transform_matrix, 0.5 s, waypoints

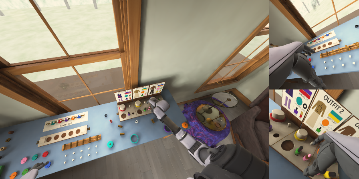R 434 -390 105, 0 5 -100, 97 -24 -1, 56, tips 15 -2 125, 25 95 126, 5 43 74, -11 40 66, -27 37 59. L 430 400 239, 0 0 -100, -100 0 0, 96, tips 15 12 123, 26 -105 124, 5 -106 125, -16 -106 122, -40 -102 103. Base. Camera 219 -43 908, 47 -35 -81, -59 -81 0
right matrix: 0.243 0.970 0.001 0.434 0.969 -0.243 0.045 -0.390 0.044 -0.010 -0.999 0.105; gripper: 0.056; thumb: 0.015 -0.002 0.125; index: 0.025 0.095 0.126; middle: 0.005 0.043 0.074; ring: -0.011 0.040 0.066; little: -0.027 0.037 0.059
left matrix: 0.000 -1.000 0.000 0.430 -1.000 0.000 -0.001 0.400 0.001 0.000 -1.000 0.239; gripper: 0.096; thumb: 0.015 0.012 0.123; index: 0.026 -0.105 0.124; middle: 0.005 -0.106 0.125; ring: -0.016 -0.106 0.122; little: -0.040 -0.102 0.103
base: 0.000 0.000 0.000

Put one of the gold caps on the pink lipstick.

right matrix: -0.092 0.987 -0.130 0.405 0.984 0.110 0.140 -0.378 0.152 -0.115 -0.982 0.103; gripper: 0.027; thumb: 0.015 0.019 0.124; index: 0.023 0.074 0.126; middle: 0.005 0.043 0.075
